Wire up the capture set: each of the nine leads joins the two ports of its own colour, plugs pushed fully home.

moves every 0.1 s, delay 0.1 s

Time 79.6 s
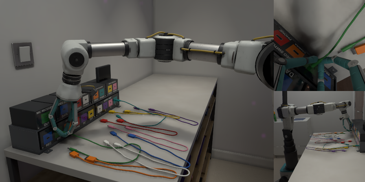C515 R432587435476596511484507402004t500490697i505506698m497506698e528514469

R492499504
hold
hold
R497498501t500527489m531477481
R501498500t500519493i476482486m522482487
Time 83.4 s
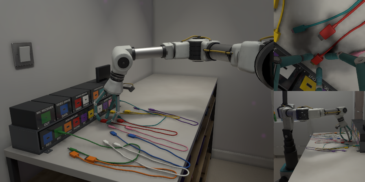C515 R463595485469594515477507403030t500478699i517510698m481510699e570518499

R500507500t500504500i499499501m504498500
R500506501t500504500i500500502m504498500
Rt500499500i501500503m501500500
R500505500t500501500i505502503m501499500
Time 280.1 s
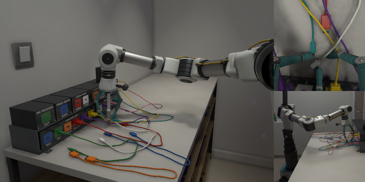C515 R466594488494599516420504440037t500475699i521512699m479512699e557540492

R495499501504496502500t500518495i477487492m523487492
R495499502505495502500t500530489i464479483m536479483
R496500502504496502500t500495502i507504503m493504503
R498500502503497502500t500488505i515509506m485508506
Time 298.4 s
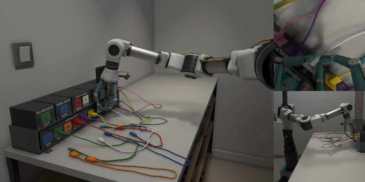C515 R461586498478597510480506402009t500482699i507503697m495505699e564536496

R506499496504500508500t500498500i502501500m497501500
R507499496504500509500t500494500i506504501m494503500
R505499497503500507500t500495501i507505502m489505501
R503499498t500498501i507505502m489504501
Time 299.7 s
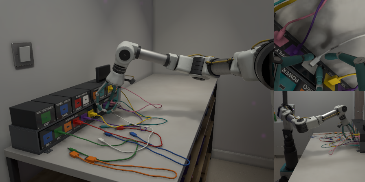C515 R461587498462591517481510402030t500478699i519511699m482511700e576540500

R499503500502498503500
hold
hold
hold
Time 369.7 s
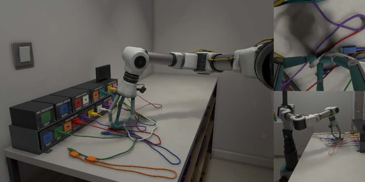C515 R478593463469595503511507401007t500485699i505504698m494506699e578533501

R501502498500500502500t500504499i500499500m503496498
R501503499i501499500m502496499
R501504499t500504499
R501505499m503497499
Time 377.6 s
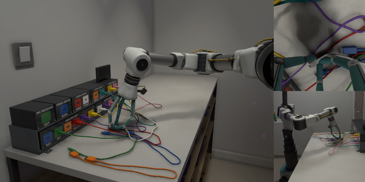C515 R477594462467594508511512401007t500484699i503504697m493505698e578534501

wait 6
R501502499
R501500499
R501495499
R501490499t500511496i493494497m512492495
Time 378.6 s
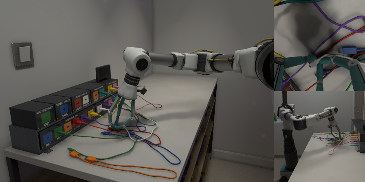C515 R477594462468594508511512401006t500485699i504504697m494505698e577534501

R499483500
R496477501t500507498i497496499m507494498e497490500
R491472503500503500500e492487499
R486467505500506500500
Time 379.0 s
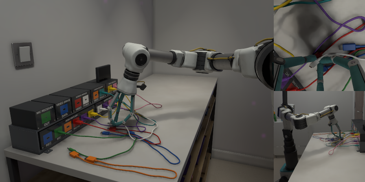C515 R476587463468594508510512401007t500485699i505505698m495506699e576530501

R482466506501510500500t500508498m507493497
R479465508502513499500
R476467508502515499500
R474469509502515499500
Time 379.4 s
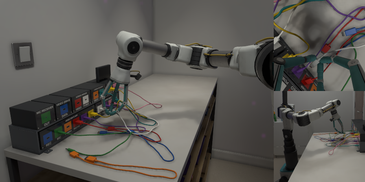C515 R469576466470595513497513401007t500485699i505504698m495506699e567526498

R472474510502514500500
R471479511502511500500
R474486510502507500500
R479492508
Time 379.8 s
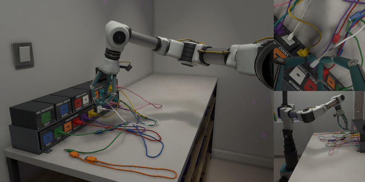C515 R460569470473595518483514402007t500485699i505504698m495506699e557522494

R487496505
R494498502500500501500
hold
hold
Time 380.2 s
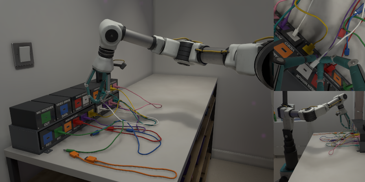C515 R456568472473594519482515403007t500485699i505504698m495506699e555521493

hold
hold
hold
hold
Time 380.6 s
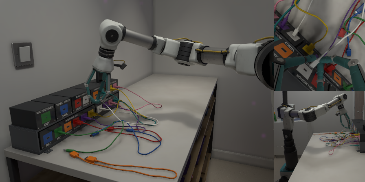C515 R456568472473594519482514403007t500485699i505504698m495506699e555521493

R496500500498505503500t500509497i494495497m508492496
R492500502497510505500t500510497i493495497m509492496
R490500504497510505500
R490499503
R492499502
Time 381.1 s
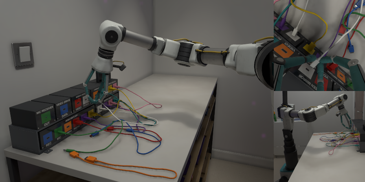C515 R454569473470594519473510404007t500485699i505504698m495506699e555522493

R494499502
R495499501
R496499501
hold
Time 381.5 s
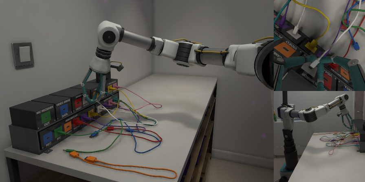C515 R451569474470594519472510404007t500485699i506504698m496506699e554522492

Rt500511497i490494496m510490495
Rt500513496i488493495m511489494
Rt500514495i486492494m513489493
hold
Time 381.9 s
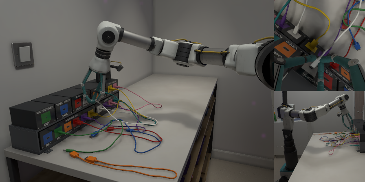C515 R451569474470594519472510405007t500485699i506504698m497506698e554522492

hold
R500498498m512488493
R502498497
hold
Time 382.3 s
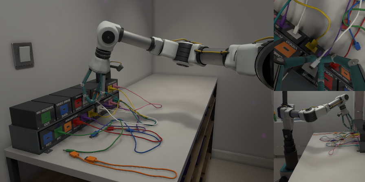C515 R451569474470594519472510405006t500486699i506504698m497506698e554522492

R502497498
R501497499t500509498i492495497m508491496
R499498500
R498499500
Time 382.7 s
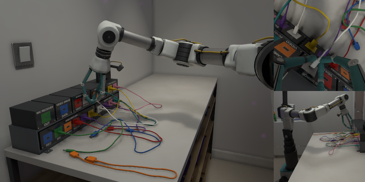C515 R451568474470593519472510404006t500486699i506504698m497506698e554522492

R497499500t500510497
Rt500511496i490494495m509490495
Rt500513496i488493495m511489494
Rt500514495i486492493m512488493
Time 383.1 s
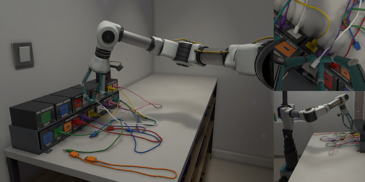C515 R451569475470594519472510404007t500485699i507504698m497506698e554522492

hold
hold
hold
R500498498500502501500t500515495i484491493m513487493
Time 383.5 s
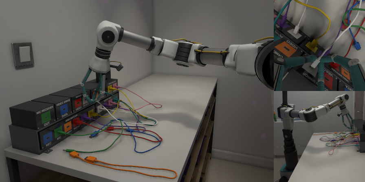C515 R451569475470594519472510404007t500486699i507504698m498506698e554522492

R500498497500503501500
R500498497500505501500
R499498497500505500500
R498498498501504500500
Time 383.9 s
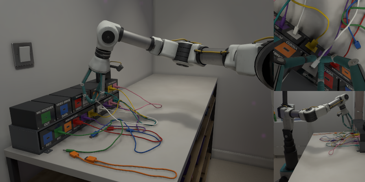C515 R451568474470593520468510406006t500486699i506504698m497506698e553522491

R497498499501503500500
R497499499
R496498500
hold
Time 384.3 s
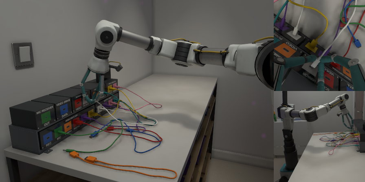C515 R451569474471593521465510407006t500486699i507504698m498506698e552522491

R497498500
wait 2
R496498500500500500500t500520492i477488489m518483489
R495498501t500521492i476487488m520483488
R494498501499501499500t500522492i475487488m520482488
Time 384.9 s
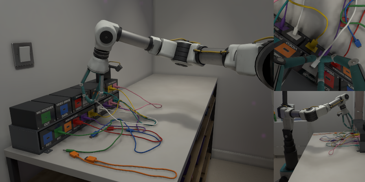C515 R451569474472594521465510407006t500486699i507504698m498506698e552522490

R494498501i476486488m521483488
R494497501
hold
R495497500
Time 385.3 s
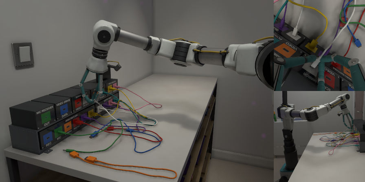C515 R450569475474594520464510407006t500486699i508503698m500506698e550521490

hold
hold
R494498500500500500500t500525490i471485485m523481485
R493498501500501500500i470484485
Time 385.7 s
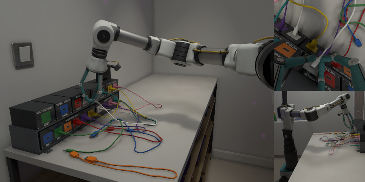C515 R450568475474594520464510407007t500486699i508503698m500506697e550521489

R491497501500502499500m524480485
R490497501t500526490
R491497501500501500500
hold
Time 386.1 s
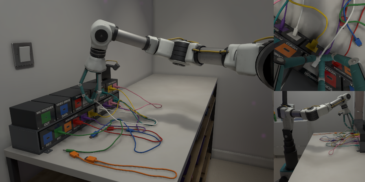C515 R449568475476595520462510408008t500485699i511502698m503505697e548521488

hold
hold
R492496500500499501500t500528488i464484482m521480484
R491496501500499500500t500530487i462483480m523479483
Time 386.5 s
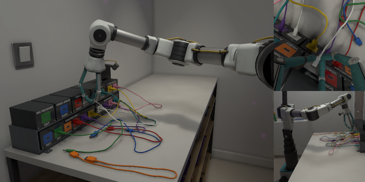C515 R449569475477595520461510408010t500485699i512502699m504505696e547521488

hold
R491496500
hold
hold
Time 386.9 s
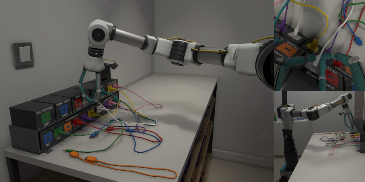C515 R449568476478596520461510408013t500485699i514500699m508504694e546520487

hold
R496497498
R498497498t500523491i468488486m515486489
R499497497t500508498i489496497m505495497
R500498497500499501500t500499500i501500500m499500500
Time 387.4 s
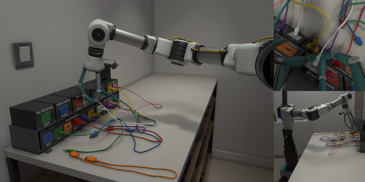C515 R449568476478595520461510408013t500485699i514500699m508504694e547520487

R501498496t500499500i501501500m499501500
R503498496501499501500t500499499i501501500m498501500
R507499495503500505500t500499499i501501500m498501500
R510499495504500509500t500498499i502501500m498501500
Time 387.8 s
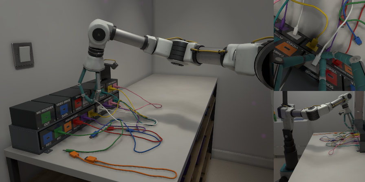C515 R449568475477595520462510408017t500481699i516502699m506506695e548520488

R510499496504500509500m498501500
Ri501502500m493502502
Rt500501501i499504500m484503503
Rt500502501i498505500m483503504
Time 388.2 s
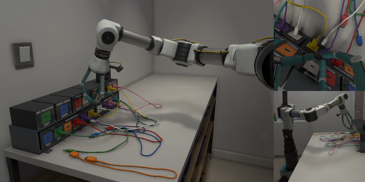C515 R451568474469592524461510408018t500479698i518503699m504507695e553522491

Ri498504500m487502503
Ri499503500m493501502
R503499495500499500500t500497500i503503500m494502501
R509500489500497500500t500497500i503503500
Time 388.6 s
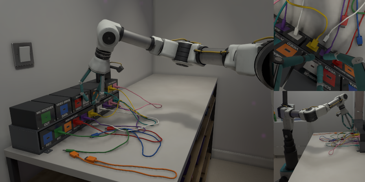C515 R451568474468592524461510408023t500481699i516508699m486509699e553522491

R513501483500493499500
R516503481499486499500
R515505481499481498500
R513507484499478498500
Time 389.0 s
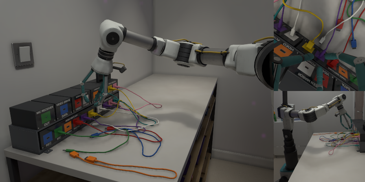C515 R455569469467592520471510405030t500478699i519511699m482511700e557523494

R511507485500477498500e514505507
R509507486500477498500e514505507
R508508487499477498500e513506506
R507508487499477498500
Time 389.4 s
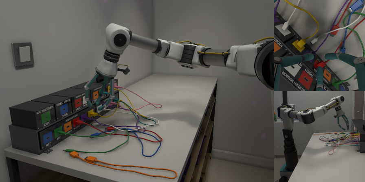C515 R458572464465593511497510401030t500478699i519511699m482511700e561525496

R507509488499477499500
R506509487499477499500
R505509487499477499500
R504510487500477498500
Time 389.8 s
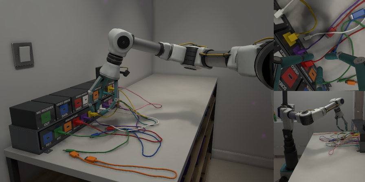C515 R460575459465594500525509403030t500478699i519511699m482511700e564528497

R503510486500477498500
R501511483500477498500
R499512482499479499500
R496513481499484499500
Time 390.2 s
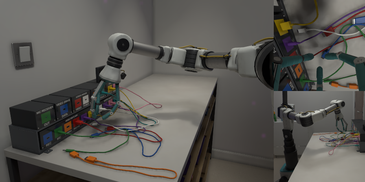C515 R461579454469594490550508414030t500478699i519511699m482511700e563530496

R496511484500490500500
hold
hold
R501499498500500500500
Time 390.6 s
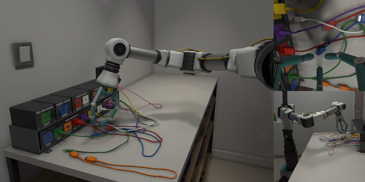C515 R460583449470595487560507420030t500478699i519511699m482511700e561532495

hold
hold
R499505495500502499500t500499500i501501500m498500500
R498512492501504498500
R498518491t500499500
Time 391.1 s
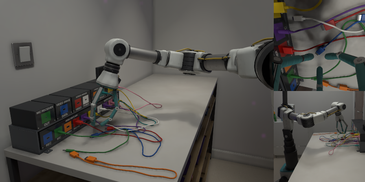C515 R460584449471595487559507419032t500478699i519511699m481511700e560533494

R498518493
R500515497500501500500
R501512500
R502509503
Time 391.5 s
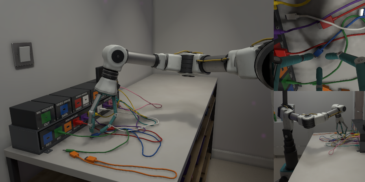C515 R459590447472595488557507418033t500477700i520512699m480511700e559535494

R502507506
R502506505
R502505503
R502504500
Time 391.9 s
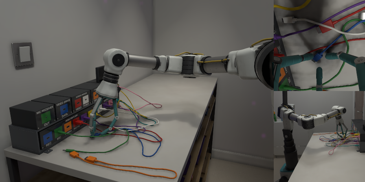C515 R460593449472595488557507418033t500477699i520512699m480511700e561536494

hold
hold
hold
R501499500500496500500m501500500
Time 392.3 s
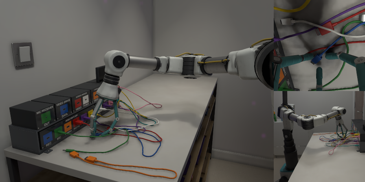C515 R460594449472595488557507418033t500477699i520512699m480511700e561536494

R501500501500493500500t500505498i494497498m506497498
R500504501500493500500t500501500i499499500m501499500
R500508500t500504499i495497499m505497499
R500508499t500499501i501500501m500500501
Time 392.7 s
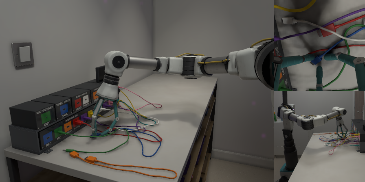C515 R460595449472595486562507422026t500480699i515509698m483510699e561537494

R500508499t500503501i499499502m503498501
Rt500503501i501500503m503498501
R500507499t500504500i502500503m504498500
Rt500501500i502500504m505497500
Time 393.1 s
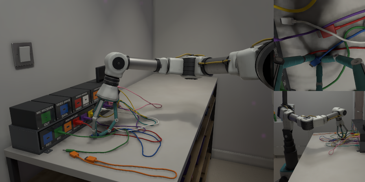C515 R460596450472595486562507422016t500482700i508506696m487507700e561538494

Ri506502503m505497500
Rm505497500
Rt500504499i502499501m504497498
Rt500509497i495495499m510494495
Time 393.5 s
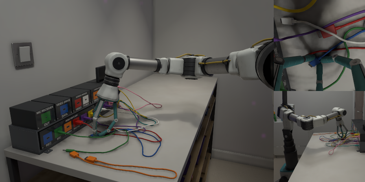C515 R460596450472595486562507422013t500482700i507506697m490506700e562538494

Rt500514495i489492496m516490492
Rt500515495i488491496m516490492
hold
Ri490492496
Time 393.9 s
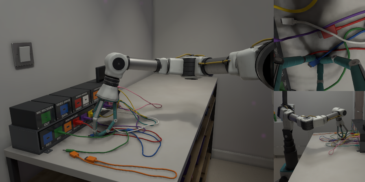C515 R460596450472595486562507422009t500483698i504505696m494506698e562538494

R501501497500500499500
R501494497
R500486495
R498477492
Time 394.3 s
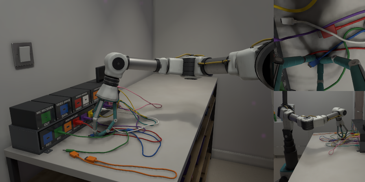C515 R460595449473595486562507422009t500483698i504505697m494506698e561537494

R494471486500502500500t500510497i495495498m508492496
R490468478500504500500
R486470474500509500500t500510498
R485474471500515500500e475485488
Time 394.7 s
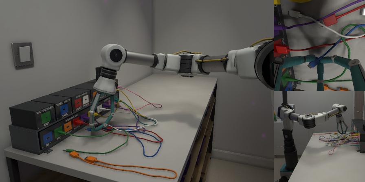C515 R458587445472595487560507420009t500483698i505505697m494507698e558534493

R485481472500520500500
R485486472500522500500
R485491474500523500500
R485493474500523500500
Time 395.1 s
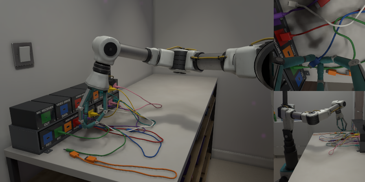C515 R451580435470595494538506408009t500483699i505505697m494507698e546529487

R485496475501523500500
R484498475501522500500
R483500475500522500500
R482503475500523500500
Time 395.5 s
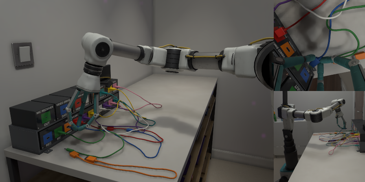C515 R446580428470595503512507401009t500483699i505505697m494507698e537527479

R479507476500522500500
R475511477500519500500
R474514482500514501500
R477516489501508501500
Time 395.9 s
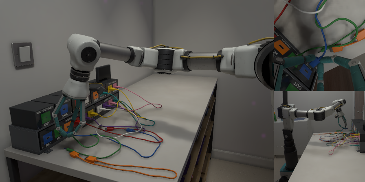C515 R439582421472595509491506401009t500483699i505505697m494507698e529527471

R485513495
R492507498
hold
hold
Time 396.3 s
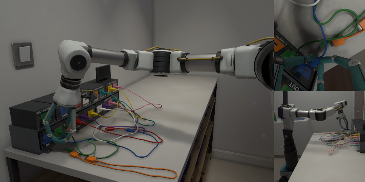C515 R434587420471595511486507401009t500483699i505505697m494507698e525528465

hold
R496500500500502501500
R492501501500504502500
R490501502500504501500
R491500502
